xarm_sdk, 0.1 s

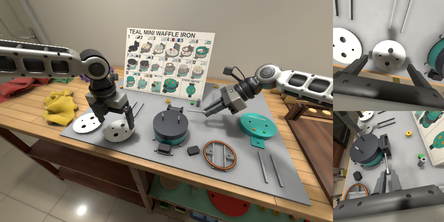R 493 -147 72, 4 70 -71, 98 -16 -10, 14. L 439 185 63, 0 0 -100, -26 -97 0, 110. Base. Head 1 42. Camera 124 1 405, 74 1 -67, 2 -100 0
right.set_servo_cartesian([493.3, -147.0, 71.6, -171.6, -43.9, 74.7])
right.set_gripper_position(112)
left.set_servo_cartesian([439.2, 185.4, 63.5, 179.9, -0.1, -14.9])
left.set_gripper_position(847)
base.move(0.0, 0.0, 0.0)
head.move(1.1, 42.0)

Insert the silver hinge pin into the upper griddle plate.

right.set_servo_cartesian([488.3, -141.9, 65.9, -161.0, -43.1, 63.0])
right.set_gripper_position(64)
left.set_servo_cartesian([439.1, 185.5, 63.4, 180.0, -0.1, -14.9])
